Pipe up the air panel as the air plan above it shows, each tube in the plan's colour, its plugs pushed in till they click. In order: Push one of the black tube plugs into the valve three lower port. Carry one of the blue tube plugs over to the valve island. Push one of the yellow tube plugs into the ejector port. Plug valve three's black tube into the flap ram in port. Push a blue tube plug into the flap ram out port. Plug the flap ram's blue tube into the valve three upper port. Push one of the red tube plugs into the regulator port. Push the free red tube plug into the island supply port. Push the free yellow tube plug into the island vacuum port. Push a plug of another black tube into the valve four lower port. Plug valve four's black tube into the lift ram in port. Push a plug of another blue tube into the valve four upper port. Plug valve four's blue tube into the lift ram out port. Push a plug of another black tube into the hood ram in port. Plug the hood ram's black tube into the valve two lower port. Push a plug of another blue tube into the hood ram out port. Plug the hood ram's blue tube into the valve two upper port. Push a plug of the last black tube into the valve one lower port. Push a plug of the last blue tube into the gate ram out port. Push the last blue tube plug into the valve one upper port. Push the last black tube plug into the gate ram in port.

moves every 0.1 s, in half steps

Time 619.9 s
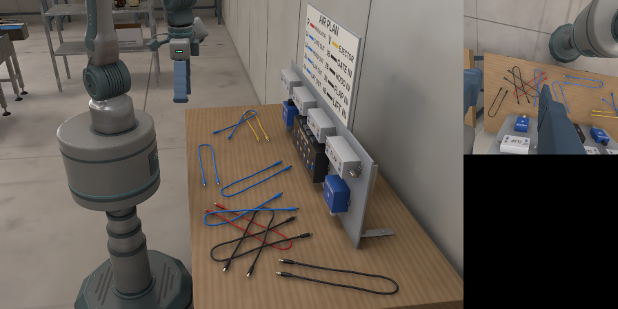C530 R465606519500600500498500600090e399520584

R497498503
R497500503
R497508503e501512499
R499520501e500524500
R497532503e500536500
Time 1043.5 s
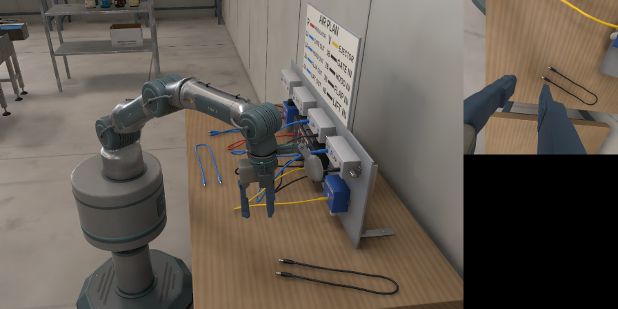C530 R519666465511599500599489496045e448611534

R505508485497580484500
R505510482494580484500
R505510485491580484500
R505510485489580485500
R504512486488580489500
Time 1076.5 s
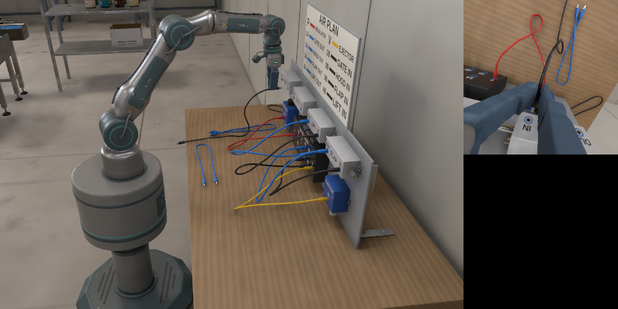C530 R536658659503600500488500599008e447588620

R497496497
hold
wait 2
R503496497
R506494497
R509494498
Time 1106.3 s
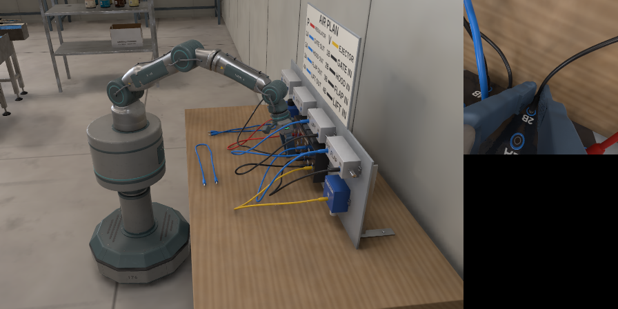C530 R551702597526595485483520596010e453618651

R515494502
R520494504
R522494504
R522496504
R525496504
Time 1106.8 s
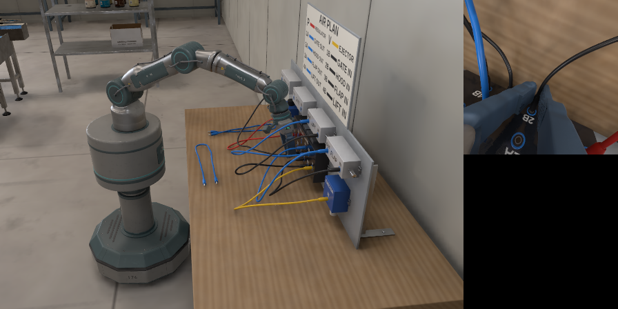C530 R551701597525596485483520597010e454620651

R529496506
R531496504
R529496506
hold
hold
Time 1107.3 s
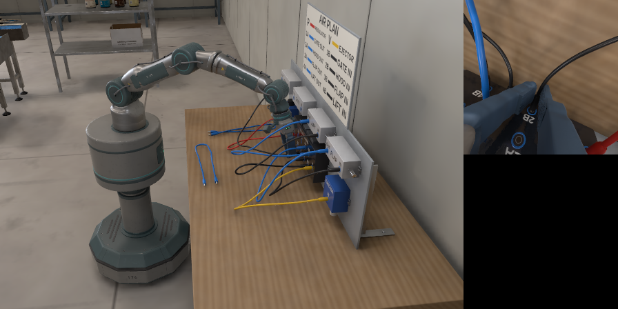C530 R552701597525596485483520597010e455621651

R532496506
R535496506
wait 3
R535496509
hold
R535496512
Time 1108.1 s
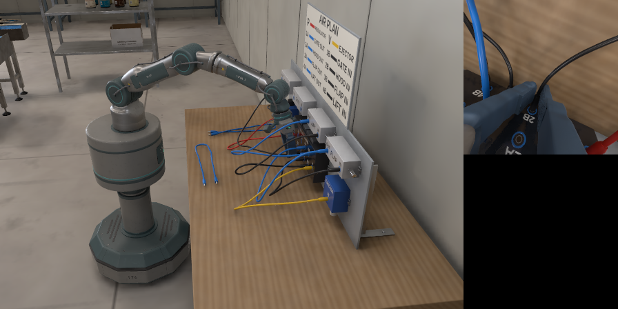C530 R552701597524596485483520597010e455622651

hold
R535496512
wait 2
R536496513
hold
R535498515
hold
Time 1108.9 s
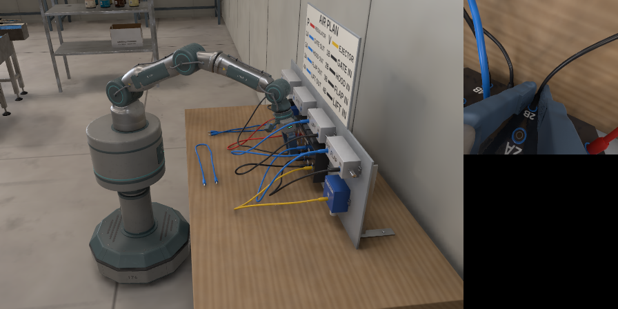C530 R553701598524596484484520597010e455622652

R530498513
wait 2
R515498511500498497510
R504498510500500500500
R498498510
R491494505
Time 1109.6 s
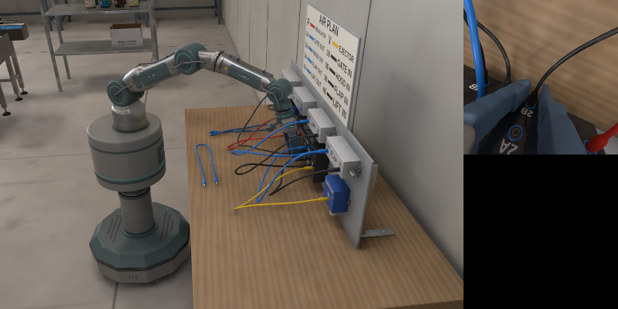C530 R554702600524596484484520597020e455621653

R483474502
R476458506
R454442506
R429428502500500500524
R404420498
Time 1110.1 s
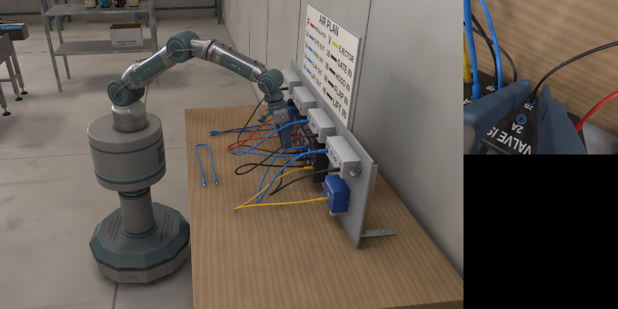C530 R544690599525596484484520597020e446607655

R388422496
R381428497
R379432504
R381438523501496501500
R386446544503486503500
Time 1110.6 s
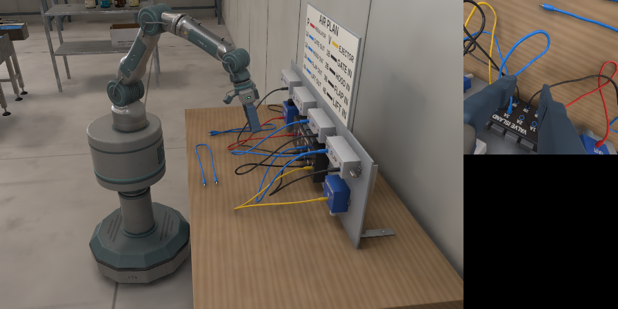C530 R513672600526595485483520596044e421584662

R402460561507462507500
R420474572511436512500
R438486575512422516500
R449490572510418518500
R457494571509418519500
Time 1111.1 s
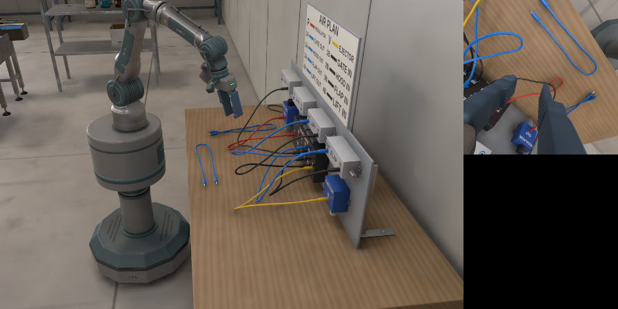C530 R493665618519598505432510573044e407576670

R459496572506418519500
R462498572503418519500
R464498570502416520500
R465498569499416520500
R465498569495418518500
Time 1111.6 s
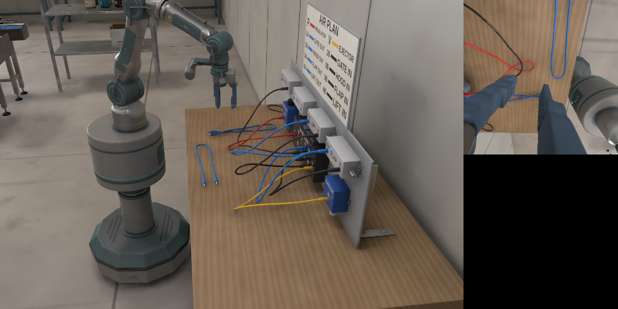C530 R483665636495599512400494505044e408575675

R464498567491418517500
R464498565489418515500
R467500565488418514500
R470502565488418511500
R471508564487418509500
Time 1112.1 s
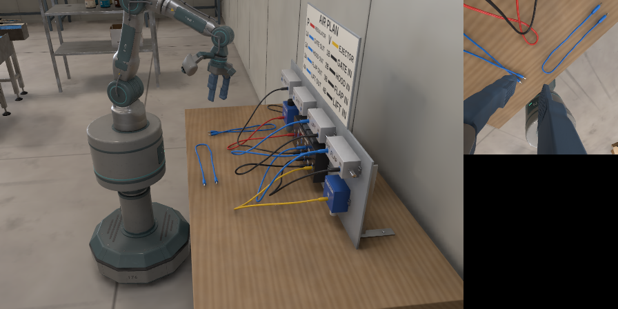C530 R474666653480597490427479435044e401571686

R475514562484418506500
R483524559483418502500
R490536555484420501500
R505562544486424499500
R520588531488430495500
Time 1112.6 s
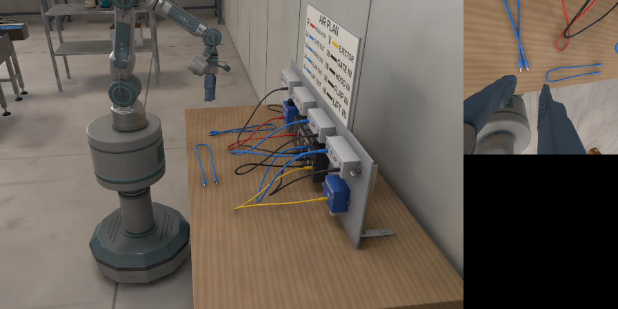C530 R470675668495593464492464407044e391569694

R527600518493456495500
R525596510499484499500
R518582502501498499500
R510566502
R501544501
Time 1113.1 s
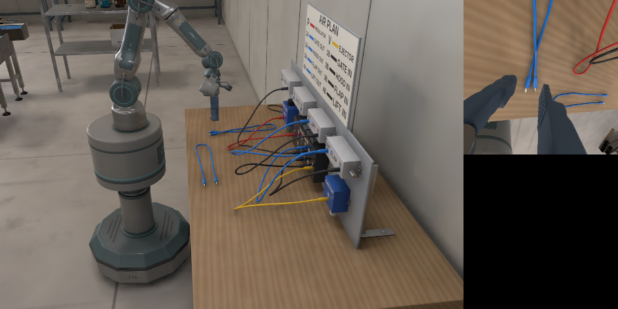C530 R476699671504592461510461409044e407572695

R500528500
R499514499
R499506499
hold
hold
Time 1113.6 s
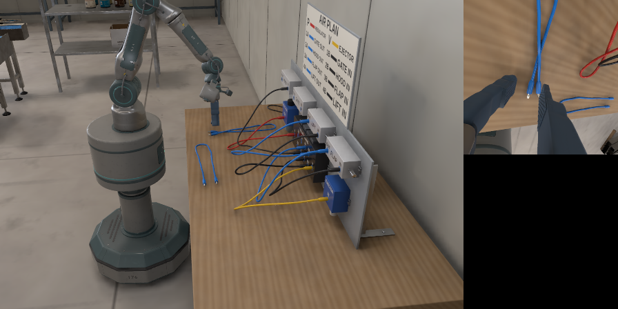C530 R477704671504592461510461408044e410574695

hold
R484502501503500500471
R470508500506502500500
R459512499506502500500
R459514499508504500500
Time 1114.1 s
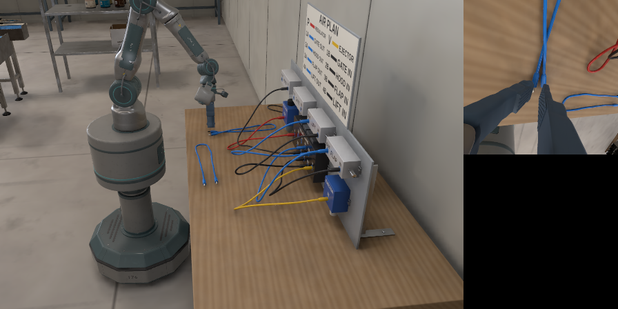C530 R470706671503593465509465407015e408573694

R466522498
R476530500503502500500
R487530501
R494522503
R497512511501502499500
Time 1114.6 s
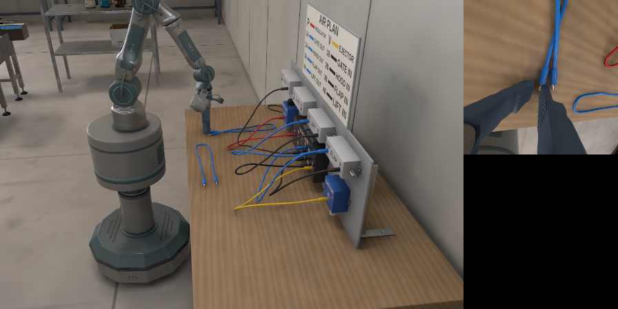C530 R466713671503594467507467406015e410574693

R497502521501506499500
R499496528500510500500
R497498532500512500500
R497498532501512501500
R496498528501512501500
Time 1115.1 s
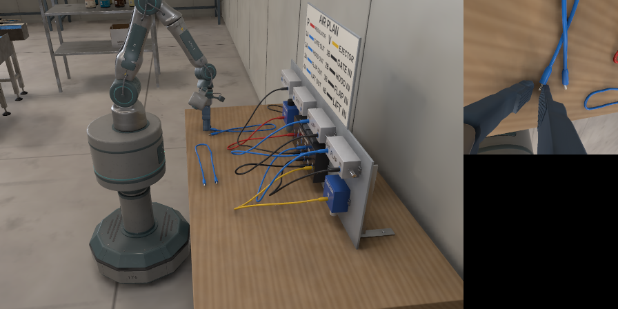C530 R466713679499594467498467406015e412574696

R497498527500510500500
R497496521
R498484510
R500470497
R508462482497490500500
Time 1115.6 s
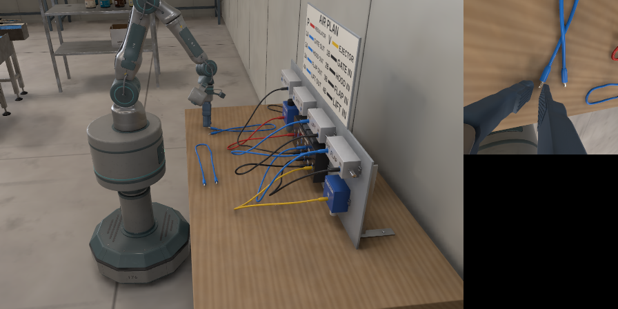C530 R466709681499594467496467406015e409573697

R520464468492478500521
R529474460489470499500
R533484456489468499500
R532490458487470498500
R528490462489474497500
